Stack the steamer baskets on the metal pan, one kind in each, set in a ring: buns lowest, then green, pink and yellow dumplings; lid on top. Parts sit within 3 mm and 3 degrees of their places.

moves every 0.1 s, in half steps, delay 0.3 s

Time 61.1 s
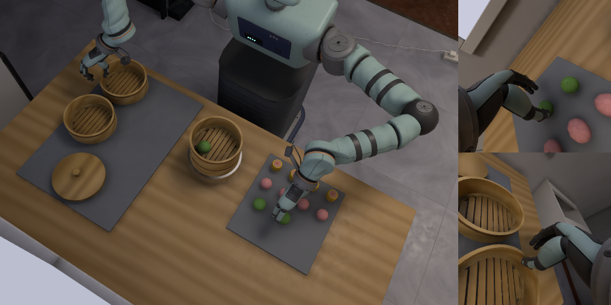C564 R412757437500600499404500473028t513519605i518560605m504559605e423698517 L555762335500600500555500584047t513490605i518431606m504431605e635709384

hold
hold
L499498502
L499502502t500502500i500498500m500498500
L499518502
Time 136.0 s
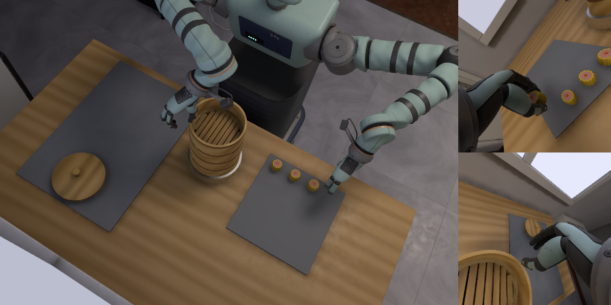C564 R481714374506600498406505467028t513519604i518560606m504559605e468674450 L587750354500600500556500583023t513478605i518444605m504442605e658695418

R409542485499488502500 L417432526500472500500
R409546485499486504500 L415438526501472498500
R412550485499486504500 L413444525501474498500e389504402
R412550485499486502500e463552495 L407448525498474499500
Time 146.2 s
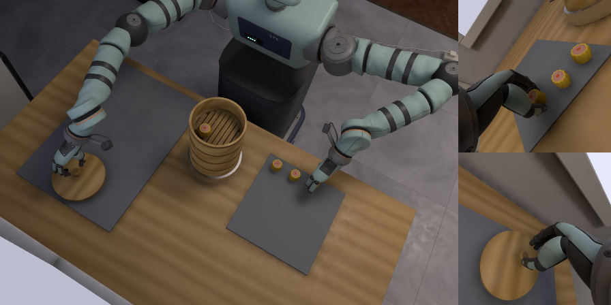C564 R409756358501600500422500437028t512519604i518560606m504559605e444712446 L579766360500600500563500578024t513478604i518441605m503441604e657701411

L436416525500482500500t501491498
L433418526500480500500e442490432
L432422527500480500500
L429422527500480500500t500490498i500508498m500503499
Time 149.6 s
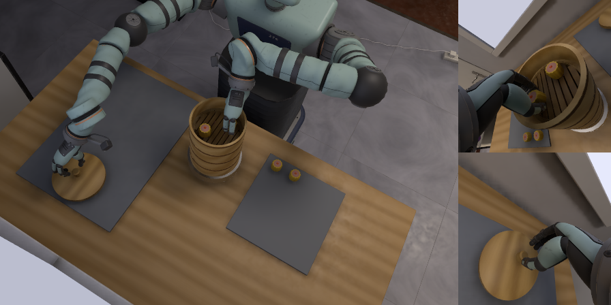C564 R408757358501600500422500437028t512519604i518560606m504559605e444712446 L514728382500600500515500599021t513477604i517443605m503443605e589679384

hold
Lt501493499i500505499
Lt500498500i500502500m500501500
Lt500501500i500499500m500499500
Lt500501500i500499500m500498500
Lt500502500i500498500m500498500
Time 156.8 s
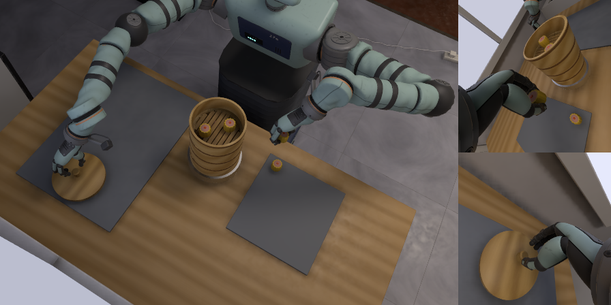C564 R409756358501600500422500437028t512519604i518560606m504559605e444712446 L546722374501600501589499546021t513477604i517443605m503443605e640698392

L404460536499516502500t500492498m500503499e402476472
L401476536500516503500e403478480
L401494536500514503500e402488485
L415516532499510502500
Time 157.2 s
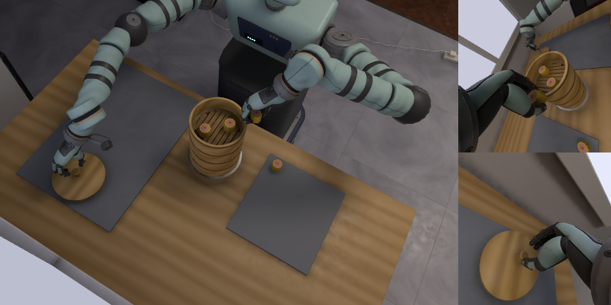C564 R408757358501600500422500437028t512519604i518560606m504559605e444712446 L527710380501600500594499534021t513477604i517443605m503443605e620692382

L437542524499506502500
L463552514500504503500
L488546506
L500528503
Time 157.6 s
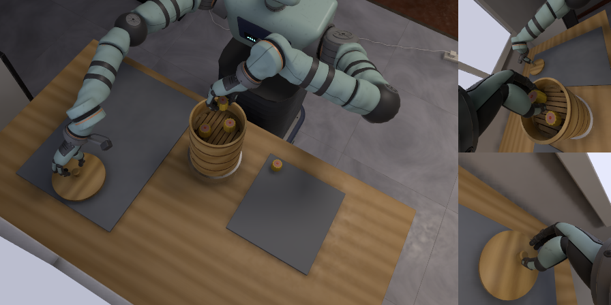C564 R408757358501600500422500437028t512519604i518560606m504559605e444712446 L506711387501600500597499525021t512477604i517443605m503444605e600688379

L503510503
L502500501
hold
hold
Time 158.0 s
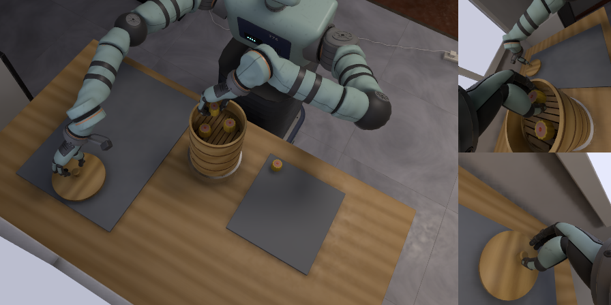C564 R408757358501600500422500437028t512519604i518560606m504559605e444712447 L503720388500600500597500524021t512477604i517443605m503444605e596692377

hold
hold
L503498503
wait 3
L503518503
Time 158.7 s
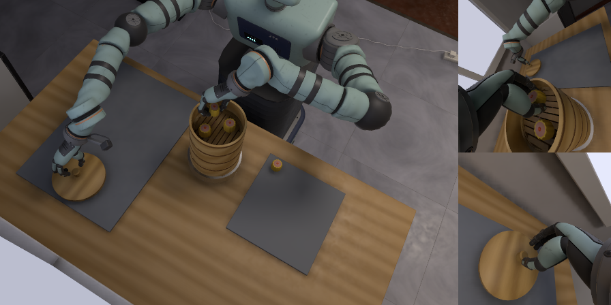C564 R408757358501600500422500437028t512519604i518560606m504559605e444712446 L503720388500600500597500524021t512477604i517443605m503444605e596693377

L503538503
L503540503
L502530501
L502516501
hold
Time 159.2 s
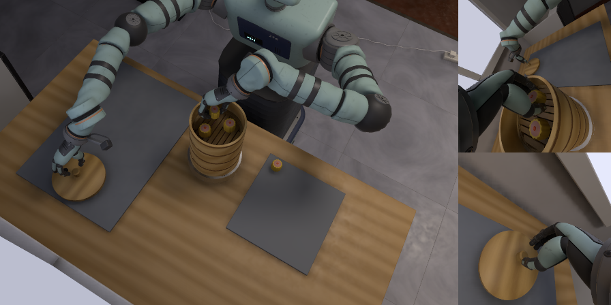C564 R408757358501600500422500437028t512519604i518560606m504559605e444712446 L503725388500600500597500524021t512477604i517443605m503444605e597695376

Lt499492498i501506499
hold
Lt500494499i500504499m500502500
Lt501498500i499501500m500501500
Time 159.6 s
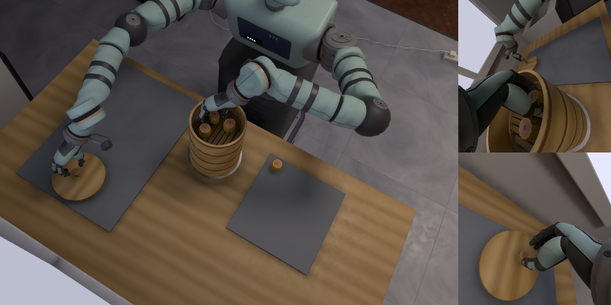C564 R408757358501600500422500437028t512519604i518560606m504559605e444712447 L504730388500600500597500524021t512477604i517443605m503444605e597697375

Lt501500500i499499500m500499500
Lt501501500i499498500
Lt501502500i500498500m500498500
Lt500502500i500498500m500497500
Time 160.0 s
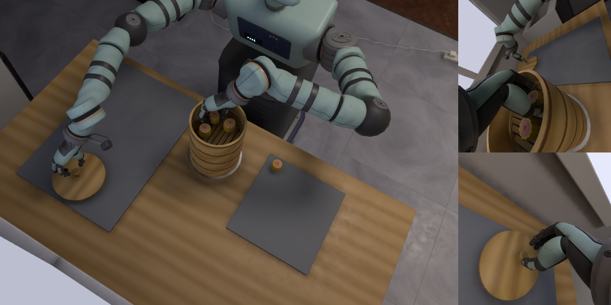C564 R408757358501600500422500437028t512519604i518560606m504559605e444712446 L504730388500600500597500524022t511478604i518443605m503443605e597697375

Lt500506500i500495500m500494500
Li500495500
hold
hold
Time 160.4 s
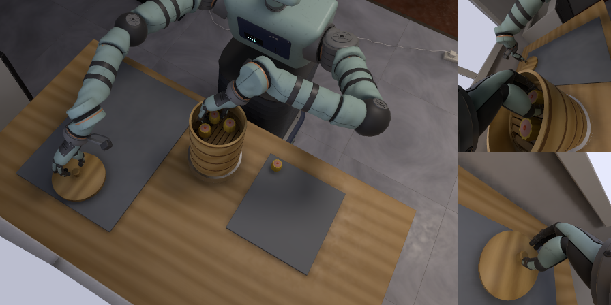C564 R408757358501600500422500437028t512519604i518560606m504559605e444712446 L504730388500600500597500524027t512480604i517440605m503441605e597697375

L500494503t501501500
L500474503
L502454504
L503442503t500501500m500499500
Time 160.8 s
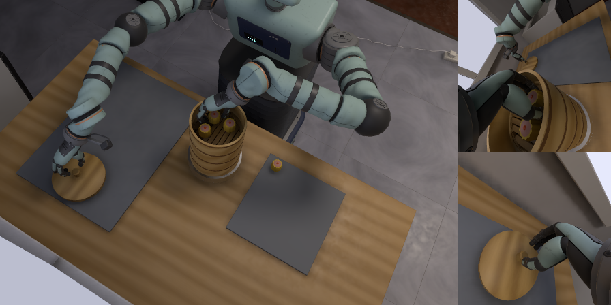C564 R408757358501600500422500437028t512519604i518560606m504559605e444712446 L504730388500600500597500524036t512485604i517436605m503436605e597697375

L508440499
L533448494498498499500
L561458485
L583468480500496500500
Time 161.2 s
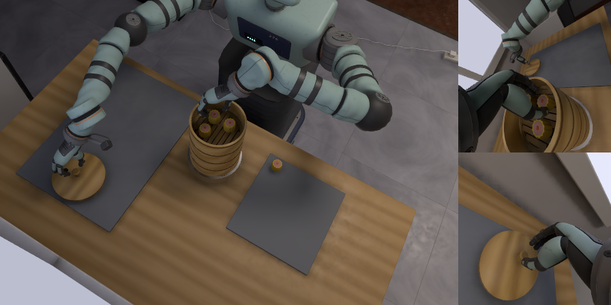C564 R408756358501600500422500437028t512519604i518560606m504559605e444712447 L504720388500600500597500524037t513485604i517435605m503436605e597693377

L594480476500494500500
L598496474500492500500
L597512476501492498500
L590534478501492498500
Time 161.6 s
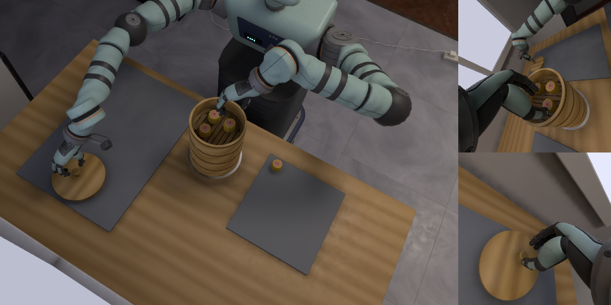C564 R408757358501600500422500437028t512519604i518560606m504559605e444712446 L518712384500600500596500526038t513486604i517435605m503435605e608691379

L582552479500492497500
L571568483500492497500
L558578485501492498500
L544586490500490500500
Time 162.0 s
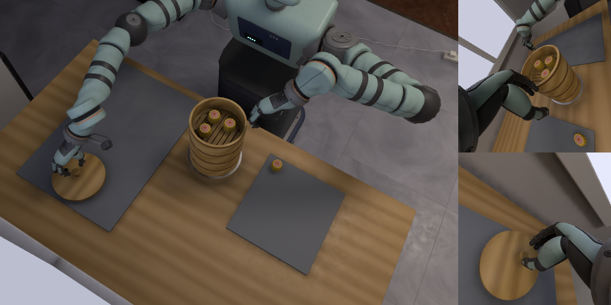C564 R408756358501600500422500437028t512519604i518560606m504559605e444712446 L538717379499600500595501532038t513486604i517435605m503435605e629695385

L533592494500490500500
L524596496500492497500
L517596498500492497500
L511590499500494500500
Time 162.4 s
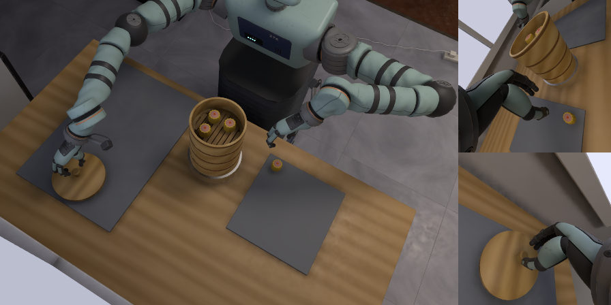C564 R409756358501600500422500437028t512519604i518560606m504559605e444712446 L550736375499600500592501539038t513486604i517435605m503435605e643700394

L507578501
L503558503500498500500
L500538503
L499516502
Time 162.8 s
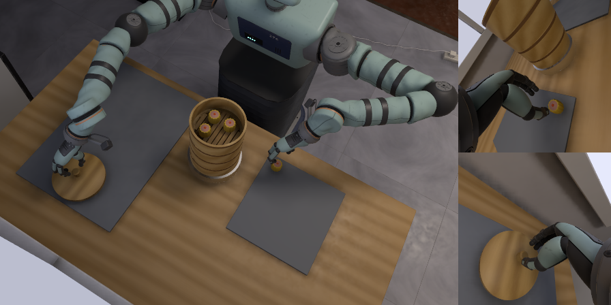C564 R408757358501600500422500437028t512519604i518560606m504559605e444712446 L553757374500600500590500543038t513486604i517435605m503435605e647704396

hold
L500496503
hold
hold
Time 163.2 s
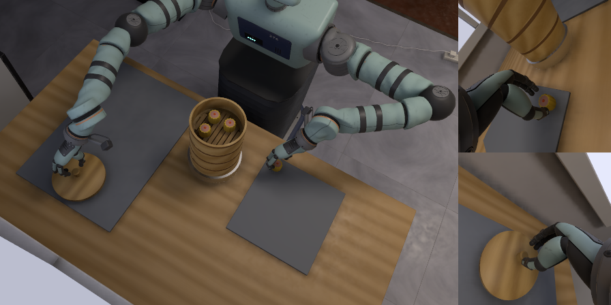C564 R409756358501600500422500437028t512519604i518560606m504559605e444712446 L554764374500600500590500544038t513486604i517435605m503435605e647706395

hold
L499496502
L497496503
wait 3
L499516502t500503500i501497500m500497500
L499536502
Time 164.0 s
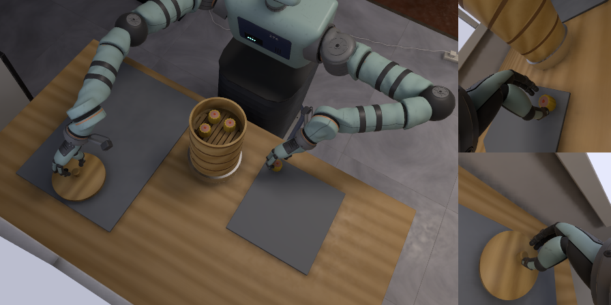C564 R408757358501600500422500437028t512519604i518560606m504559605e444712446 L553764375500600500590500544038t513486604i517435605m503435605e647707394

L500538503
L500530503i500499500e489508488
L500516503
hold
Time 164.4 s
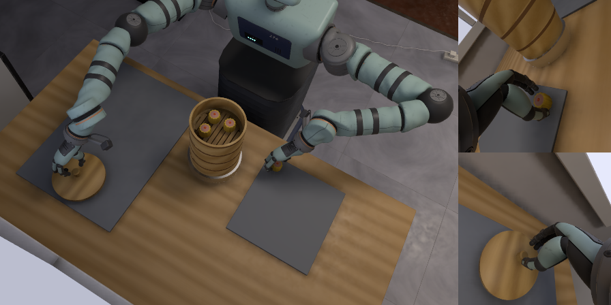C564 R408757358501600500422500437028t512519604i518560606m504559605e444712446 L553770374500600500590500544043t513488604i518433605m503433605e646708393

hold
hold
Lt500494500i500505500m501506500
Lt500489500i500511500m501511500
Lt500488500i500512500m500512500
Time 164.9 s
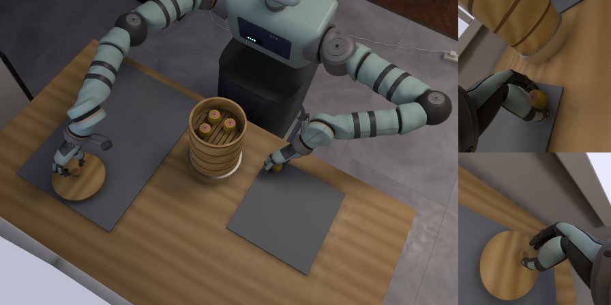C564 R408756358501600500422500437028t512519604i518560606m504559605e444712446 L553773375500600500590500544044t513489604i518433605m503432605e645709392

Lt500497500i500501500m500500499
Lt501495499i500502499m500499499
Lt501490498i499504499m500501499
L500486503t501491498i499506499
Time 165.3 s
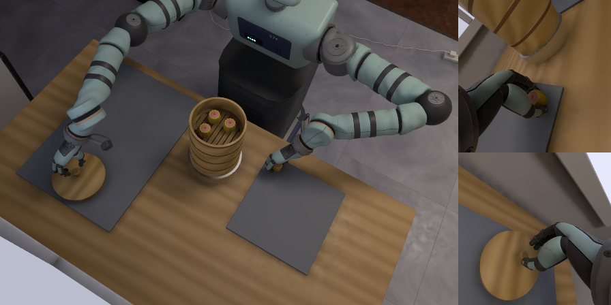C564 R408757358501600500422500437028t512519604i518560606m504559605e444712446 L553773375500600500590500544027t513481605i518441605m503442606e645709392

L500464503t500491498i500507498m500504499
L499436502499502502500i500508498m500504499
L496412502
L493398502500506500500
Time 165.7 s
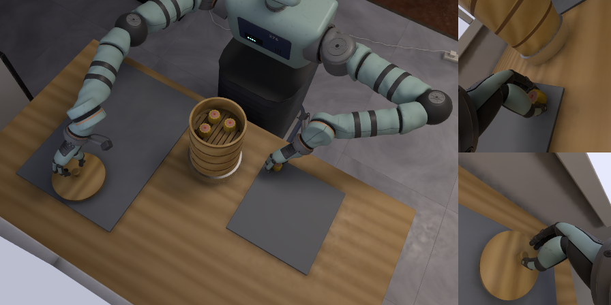C564 R409757358501600500422500437028t512519604i518560606m504559605e444712446 L553771374500600500590500544025t513478604i517441605m503440605e645708393

L489394501500510500500
L483396502500510500500
L477398502500510500500
L469400500500512500500
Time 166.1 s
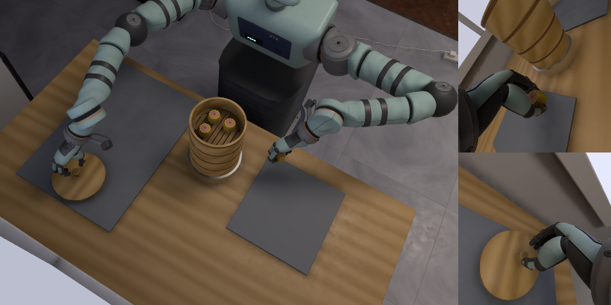C564 R409756358501600500422500437028t512519604i518560606m504559605e444712446 L552752374500600499591501541023t512478604i518443605m503442604e647704396

L459402500500512500500
L447408498500510500500e434480457
L434420498500510500500e420476456
L422434498500510500500e407478456
